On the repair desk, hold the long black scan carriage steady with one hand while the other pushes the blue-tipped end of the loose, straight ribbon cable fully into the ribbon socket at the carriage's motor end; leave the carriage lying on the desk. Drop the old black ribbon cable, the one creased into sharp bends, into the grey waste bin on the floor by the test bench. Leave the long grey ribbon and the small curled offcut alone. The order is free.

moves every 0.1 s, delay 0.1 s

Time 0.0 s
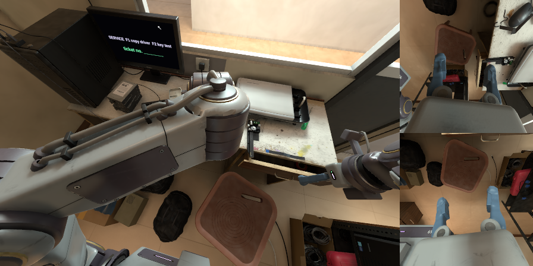C563 R576593263499600501600501501072e582534205 L503586286501600500551500586072e457532247

hold
B501496500
B503487500
B506474500
B510461500
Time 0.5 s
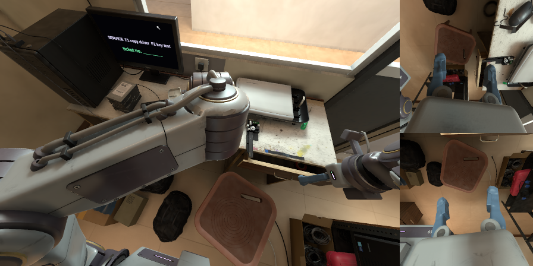C563 R576593263499600501600501501072e582534205 L503586286501600500551500586072e457532247

B513450501
B515442501
B515437501
B516435500
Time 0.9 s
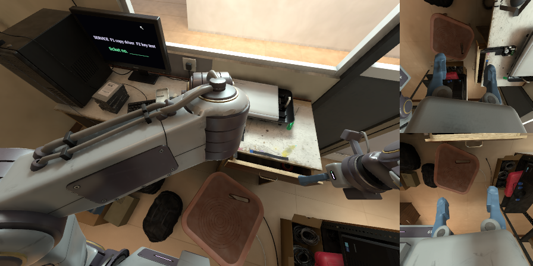C563 R576593263499600501600501501072e582534205 L503586286501600500551500586072e457533247

B516437501
B515442501
B513449501
B508458500
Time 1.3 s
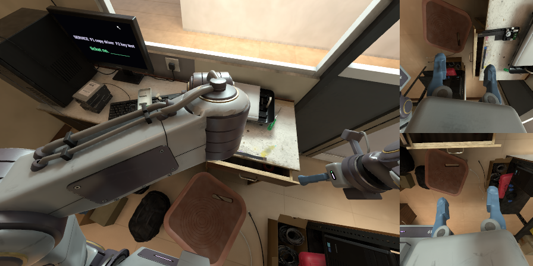C563 R576593263499600501600501501072e581534205 L503586286501600500551500586072e456533247

B503470500
B500484500
hold
hold
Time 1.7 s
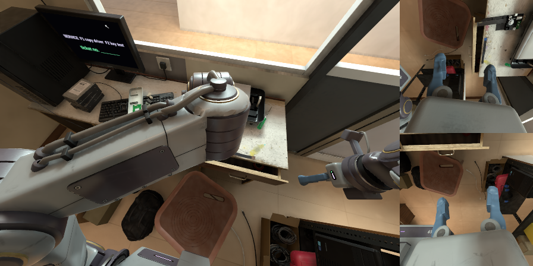C563 R576593263499600501600501501072e581534206 L503586286501600500551500586072e457532247

hold
hold
hold
hold
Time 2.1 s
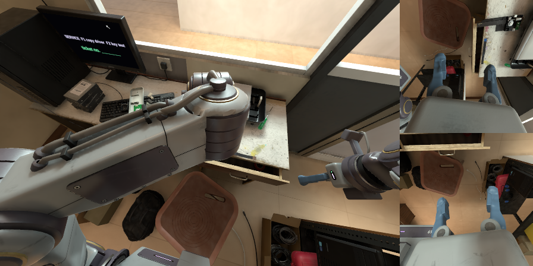C563 R576593263499600501600501501072e581534205 L503586286501600500551500586072e457532247

hold
R500502500 L500502500
R500508500e500508500 L500508500e500508500
R500517500e500517500 L500517500e500517500
R500527500e501526500 L500527500e499525501
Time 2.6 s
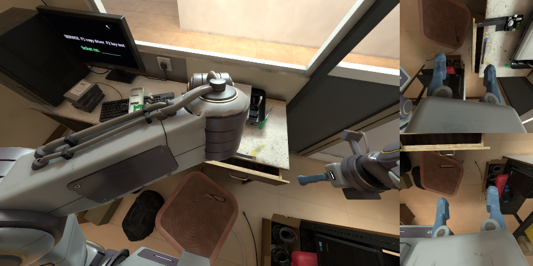C563 R576593263499600501600501501072e582534205 L503586286501600500551500586072e456533247

R500534500e503531500 L500534500e497530504
R500534500e503531500 L500534500e497530504
R500531500e501530500 L500531500e499529502
R500528500e500529500 L500528500e500529500
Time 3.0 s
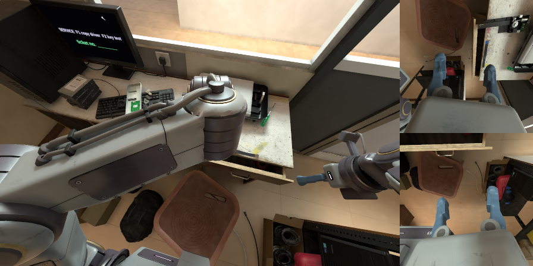C563 R576595263499600501600501501072e583535206 L503588286501600500551500586072e456533248

R500527500e499529500 L500528500e500529499
R500524500e497527499 L500525500e502528497
R500517500e496521499 L500517500e503522495
hold
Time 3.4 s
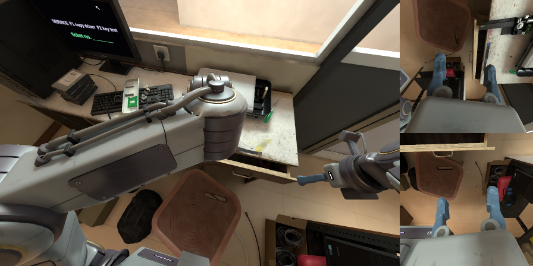C563 R576593263499600501600501501072e582534205 L503587286501600500551500586072e456533248

L500503500
hold
hold
hold
R499506504503496502460 L499504502503506500472
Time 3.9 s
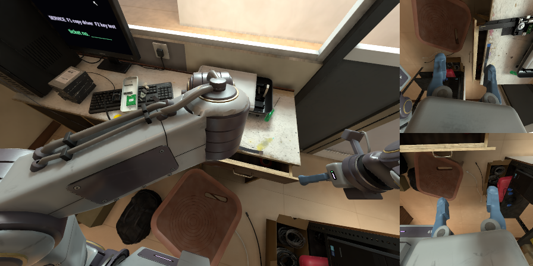C563 R576593263499600501600501501072e581534205 L503586286501600500551500586072e457532247

R497511509505491504460 L497508505506513500500
R496517515509485507460 L495512509510522501500
R494520520511481509462 L493514511512527501500
R494522522513479510500 L493516512514531501500
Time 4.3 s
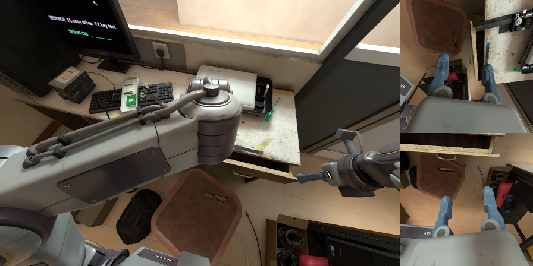C563 R575597267493599507599506514049e586537205 L502589288501600508566494575053e453532248

R494523523514478510500 L494516513514532501500
R493523523514478510500 L493517513515533501500
R493523523514478510500 L493517513515532501500
R493523523514478511500 L493517513515532501500
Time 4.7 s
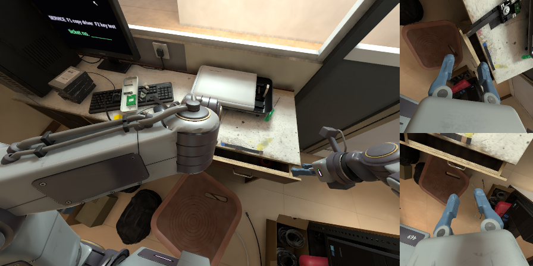C563 R573604274479596518592513538028e593544206 L499594292505597522588485546044e446531249

R493523522514477511500 L494517512514532501500
R494523522515477511500 L494516512514533501500
R494523522515477510500 L494516512514533501500
R494523522515478510500 L494516512515532501500
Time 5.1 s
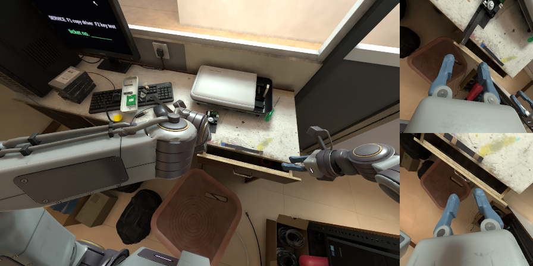C563 R570612281461589524575516564028e598551208 L497600297515593535598483505044e440531250

R494524522514478510500 L494516512515532501500
R494525522514478511500 L494517512515532501500
R494527523514478511500 L494517512514532501500
R494529523514478511500 L494517511514532501500
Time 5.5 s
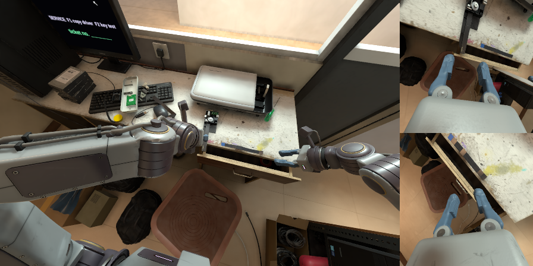C563 R568619287447581525559514580028e601558213 L496605300525587542595485473044e433532252

R494532524514478510500 L494516511514532501500
R493536525514477510500 L494516511515533501500
R493539525514478510500 L495516511515532501500
R493536522512481509500 L495514509513527501500e477516513
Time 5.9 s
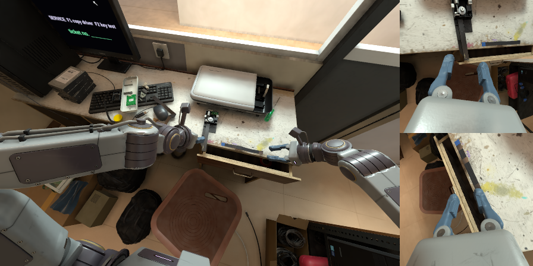C563 R566629295433571521536507593028e600567223 L494610303539581543580494440044e426535255

R495530517510486507500 L496511507510521501500
R497519511507491504500 L498506504506513500500
R499511505504495502500 L499504502503507500500
hold
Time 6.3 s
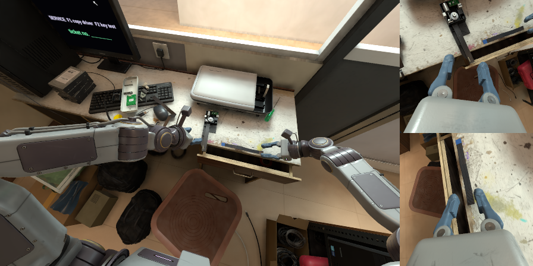C563 R565637300426565518524500597028e598575230 L493613305547578542567500426044e421539258

R500501501
hold
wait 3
R500502500
R500504500
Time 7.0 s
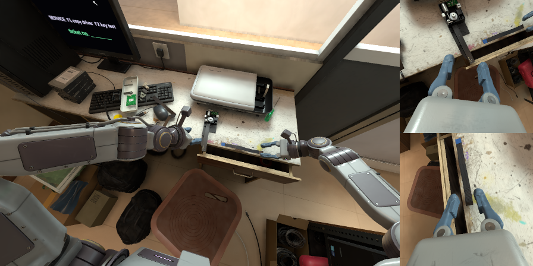C563 R565637300426564518523500597028e598575230 L493613305547578542567500425044e421539258

R500506500
R500507500
R500507501
R500507501
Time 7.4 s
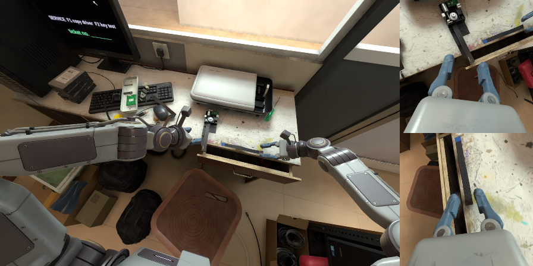C563 R565639300426564518523500597028e598576231 L493613305547578542567500425044e421539258

R500507501
R500507500
R501507500
R501507500
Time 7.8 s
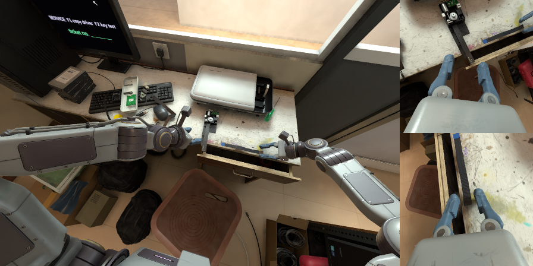C563 R565641300426564518523500597028e597577231 L493613305547578542567500425044e421539258

R500507500
R500507500
R500500500
hold
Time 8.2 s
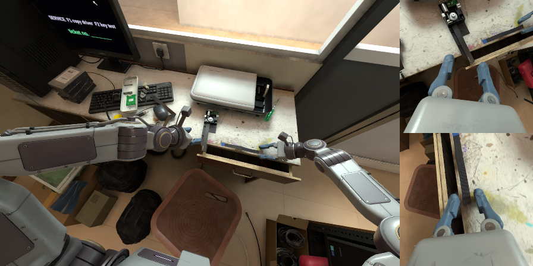C563 R565642300425564518523499597027e597578232 L493613305547578542567500425044e421539258

hold
hold
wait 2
R499500500500500500472
hold
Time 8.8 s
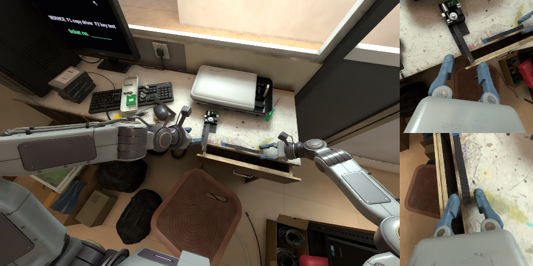C563 R565642300426564518523500597028e597578232 L493613305547578542567500425044e421539258

hold
hold
hold
hold
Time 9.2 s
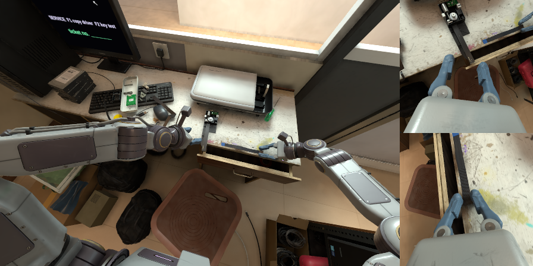C563 R565642300426564518523500597015e597578232 L493613305547578542567500425044e421539258

hold
hold
R498497500499500499500 L501500500
R493486502498500494500 L505502499
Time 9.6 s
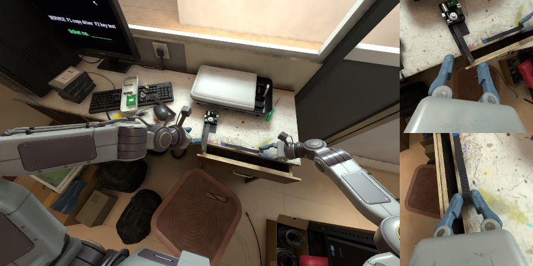C563 R565642300426564518523500597014e597578232 L493613305547578542567500425044e421539258

R486473503497500489500 L510503498
R479459506496500483500 L515505498
R474450507495500479500 L519506498
R472444507494500476500 L520507497
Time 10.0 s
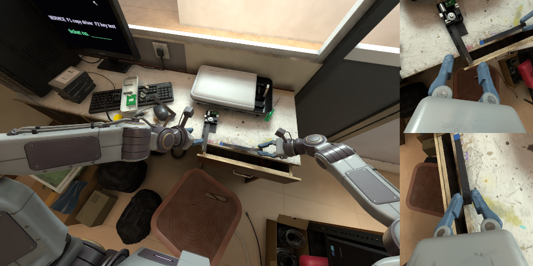C563 R560634301434573516523500597014e593566233 L496614305547578542567500425044e425539259

R470442507493500475500 L521507496
R470441507493502475500 L521507496
R470444506492506476500 L522507496
R471450505492511480500 L522507497
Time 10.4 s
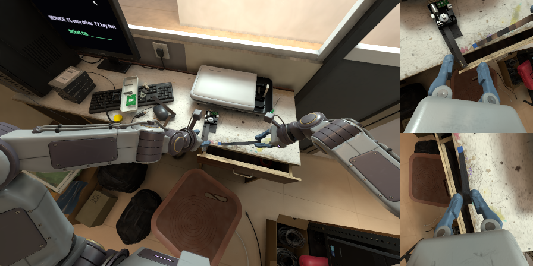C563 R550613303458590510525500597014e578550235 L503616304547578542567500425044e432539261

R473457503493517484500 L522507497
R475464501493521487500 L521507496
R477468500494523489500 L521506496
R478471500494523490500 L521506496
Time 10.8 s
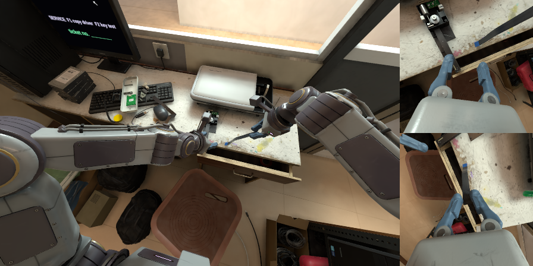C563 R543602304474596510541502591014e563542236 L509618303547578542567500425044e439540262

R478471500494523491500 L521507497
R479471500494524491500 L522507497
R480473500494523491500 L521507497
R483477500495519492500 L517505497
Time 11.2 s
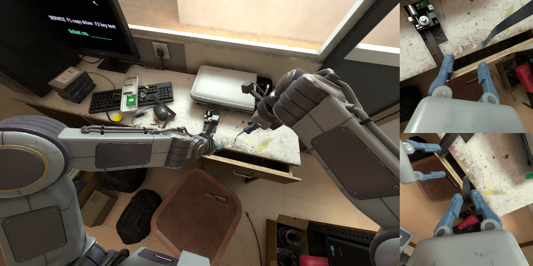C563 R537593304486599509563502578014e550540236 L516620302547578542567500425044e445542263

R487483500497514494500 L513504498
R492490500
R496496500499504498500
hold
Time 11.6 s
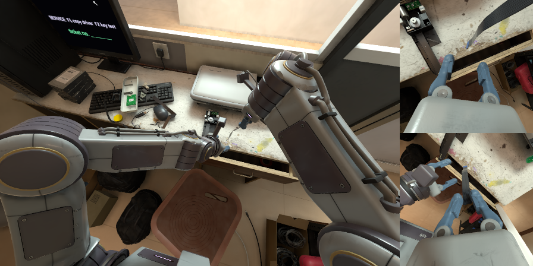C563 R532587304494600507574500567014e542540237 L520621301547578542567500425044e448543264

hold
R500500500
hold
hold
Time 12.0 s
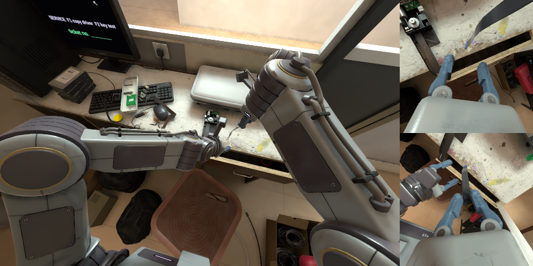C563 R532587304495600506575500566014e541541237 L520621301547578542567500425044e448543264

hold
hold
hold
hold
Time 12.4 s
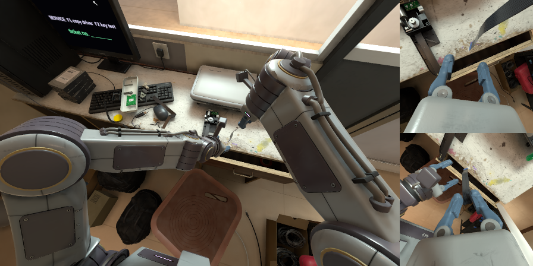C563 R532587304495600506575500566014e541541237 L520621301547578542567500425044e448543264

hold
hold
L505502504
L510504509
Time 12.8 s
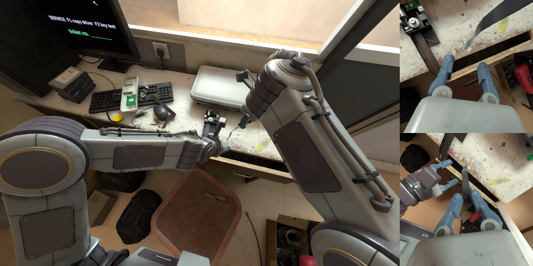C563 R532587304495600506575500566014e541541237 L520621301547578542567500425044e449543264

L517507515
L521508518
L520508517
L516506513
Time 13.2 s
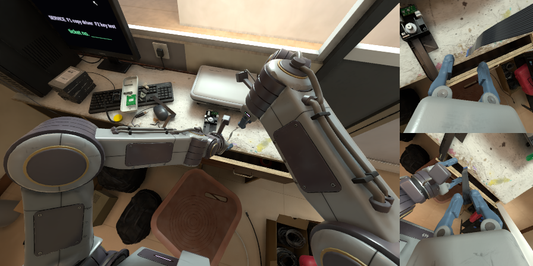C563 R532587304495600506575500566014e541541237 L525624306547578542567500425044e454547266

L510504508
L505502504
hold
hold
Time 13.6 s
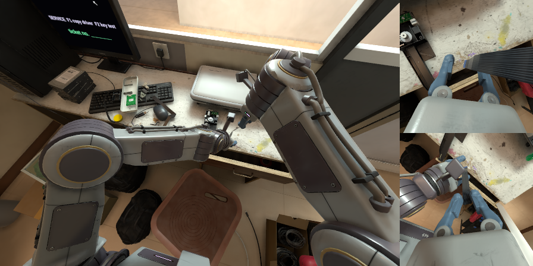C563 R532587304495600506575500566014e541541237 L529625309547578542567500425044e456548266

hold
L500500500500500500460
L500500500500500500460
L500500500500500500460
hold
L500500500500500500462
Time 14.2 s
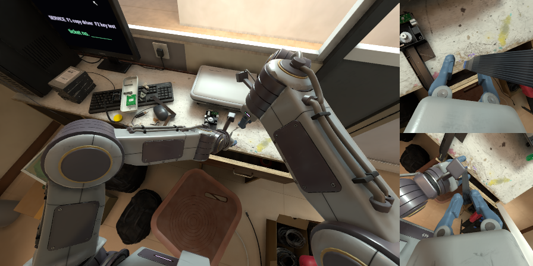C563 R532587304495600506575500566014e541541237 L529625309547578542567500425034e456548266

hold
hold
hold
hold
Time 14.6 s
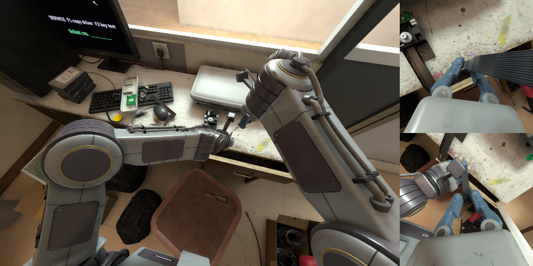C563 R532587304495600506575500566014e541541237 L529625309547578542567500425000e456548266

hold
hold
hold
hold
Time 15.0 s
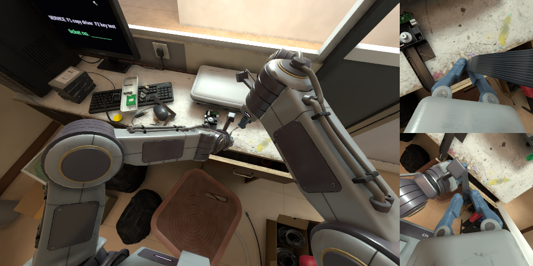C563 R532587304494600506575500566014e541541237 L529625309547578542567500425000e456548266

hold
B500501496
B500503485
B499506468
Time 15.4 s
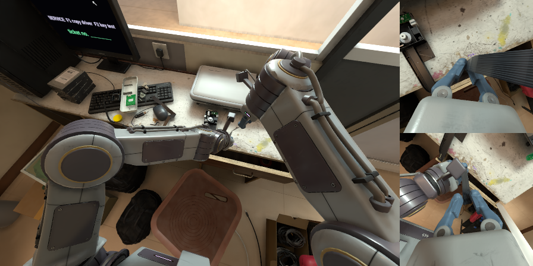C563 R532587304494600506575500566014e541541237 L529625309547578542567500425000e456548266

B499509451
B499511438
B499513430
B499513427
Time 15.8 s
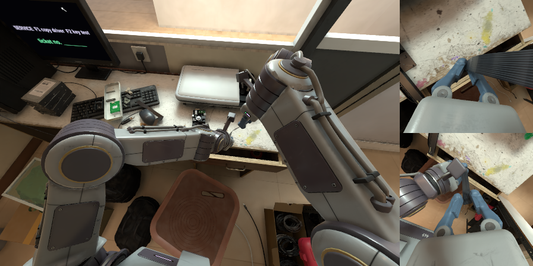C563 R532587304494600506575500566014e541541237 L529625309547578542567500425000e456549266

B499513429
B498512435
B497510445
B498507459
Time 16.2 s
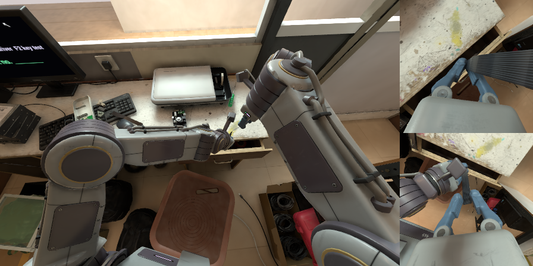C563 R532587304494600506575500566014e541541237 L529625309547578542567500425000e456548266

B499503476
hold
hold
hold
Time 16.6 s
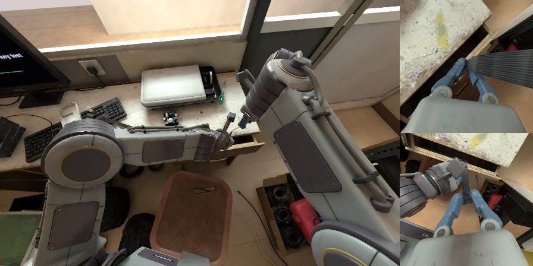C563 R532587304495600506575500566014e541541237 L529625309547578542567500425000e456548266

hold
hold
hold
R500500500500500500522
hold
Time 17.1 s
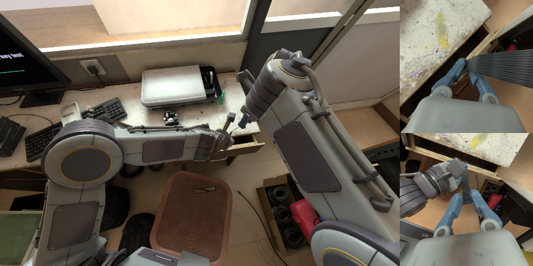C563 R532587304495600506575500566014e541541237 L529625309547578542567500425000e456548266

hold
hold
hold
hold
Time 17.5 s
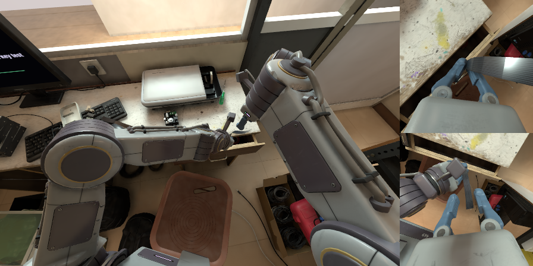C563 R532587304495600506575500566036e541541237 L529625309547578542567500425000e456548266

hold
hold
R498502498502501501500 L495500503500501500500
R493506494505503503500 L486499508500502500500
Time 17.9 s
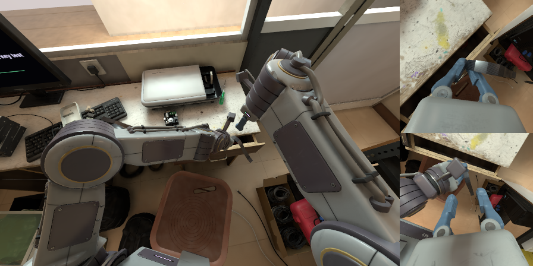C563 R532588304494600507575500566036e542540237 L528625309547578542567500425000e456548266

R488510488509506505500 L473498516500504500500
R482513482513509507500 L462497523499506500500
R478513478517511509500 L454497528499507500500
R476512476519512510500 L450496530499508500500
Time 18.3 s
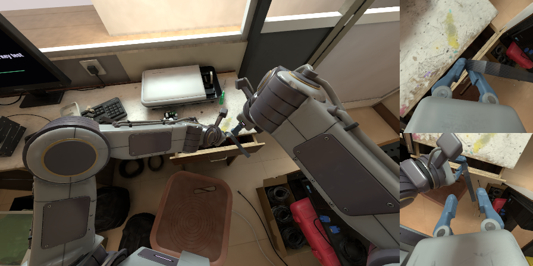C563 R528592299489598518580498560036e555537233 L519624315549578539562500422000e447548268

R473513477521512510500 L449496530499508500500
R470517478521512510500 L448496530500509499500
R464524483519511510500 L448497530500509499500
R456531492517509510500 L447498531500509500500
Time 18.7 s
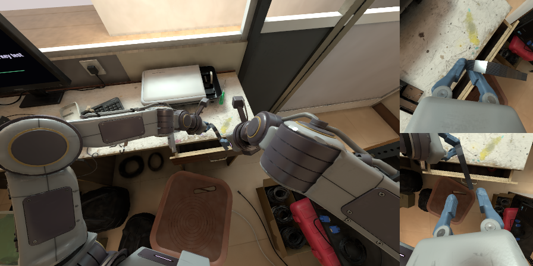C563 R519597292484590541588494548036e569539229 L502623324553578534555499416000e434549270

R450538500514508509500 L447498531499509500500
R446541507512507508500 L447499531499509500500
R444543510511507507500 L447500531499509500500
R444544511511506506500 L447500531499510500500
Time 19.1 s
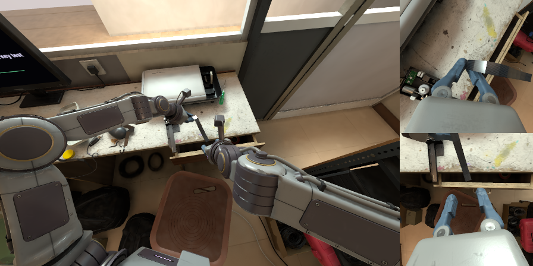C563 R503609293480581555592496539036e562543237 L486622333556578528546498411000e424553271

R444545511511506506500 L448500531500510500500
R445545512511506505500e444534531 L448500531500510499500
R445545512511506505500e448548533 L448500530500510499500
R445545512510506505500e450559531 L447501530499510500500
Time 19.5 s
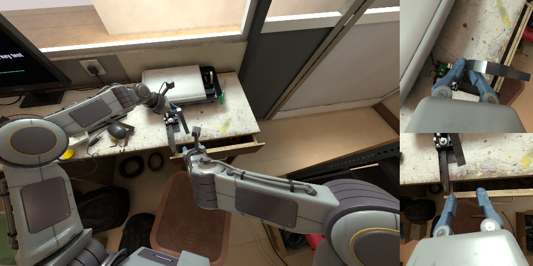C563 R486623297479573565595498532036e545552247 L470622343560578521536497407000e420559273

R449541511510506505500e454560524 L451501528499509500500
R457535509508505504500e462553515 L460501523500508500500
R470525506506504503500e473541509 L471501516
R483515503e485527505 L483500509500503500500
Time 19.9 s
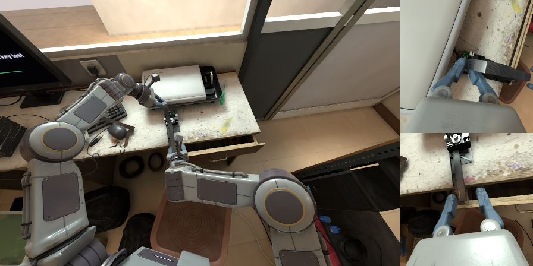C563 R471634300480565573596501526036e532569253 L455622351561578514527497404000e419569277

R492508502e495519504
Re500512503 L498500502
hold
hold
